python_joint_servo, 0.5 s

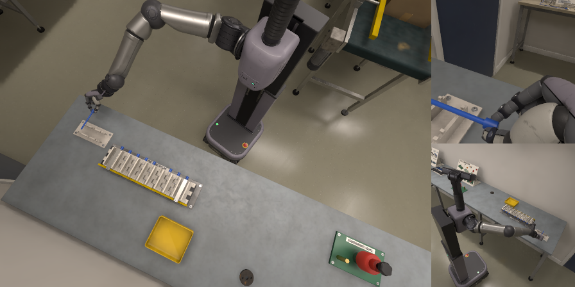R joints 117 57 24 74 45 27 -30, 619 -485 81, 64 16 -75, 25 -97 0, 2, tips 13 29 104, 14 49 105, 6 38 52, -8 35 47. Torso joints 799. Base. Camera 608 157 912, -25 -13 -96, -62 78 5
arm.servo_j([2.039, 1.001, 0.416, 1.287, 0.790, 0.463, -0.520])
arm.gripper.move(0.002)
arm.move_thumb(0.013, 0.029, 0.104)
arm.move_index(0.014, 0.049, 0.105)
arm.move_middle(0.006, 0.038, 0.052)
arm.move_ring(-0.008, 0.035, 0.047)
torso.move(0.799)
base.move(0.000, 0.000, 0.000)

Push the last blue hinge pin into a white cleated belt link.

arm.servo_j([2.154, 1.069, 0.443, 1.705, 0.586, 0.815, -0.312])
arm.gripper.move(0.000)
arm.move_thumb(0.014, 0.039, 0.101)
arm.move_index(0.015, 0.038, 0.101)
arm.move_ring(-0.008, 0.036, 0.046)
